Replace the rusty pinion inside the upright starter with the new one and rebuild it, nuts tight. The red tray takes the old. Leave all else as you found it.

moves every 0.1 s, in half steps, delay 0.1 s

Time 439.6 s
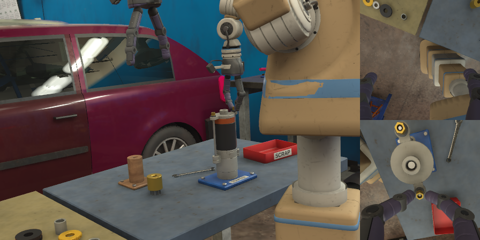C511 R539559592500600499474501597015t500484646i500515647e573465627 L484510482500600500543500590126t500575646i500426647e504437428

R503496499500608500500
R503496499500608500500e501500498
R503498499500608500500
R503496497500608500500
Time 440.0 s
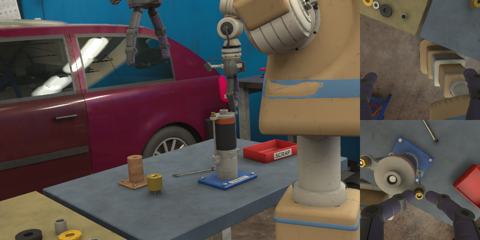C511 R539559592500600500560500580016t500484646i500516647e574465627 L484510482500600500543500590126t500575646i500426647e504437428

R503496497500608500500
R503498499500608500500e498498499
R501498498500608500500
R501498498500608500500
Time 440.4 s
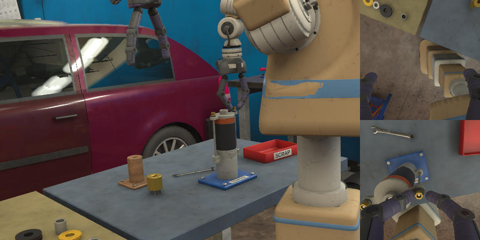C511 R539559592500600500598500522016t500483646i500516647e573466627 L484510482500600500543500590126t500575646i500426647e504437428

R503498499500608500500
R503498499500610500500e497500497
R503498499501608498500
R501496498500608500500
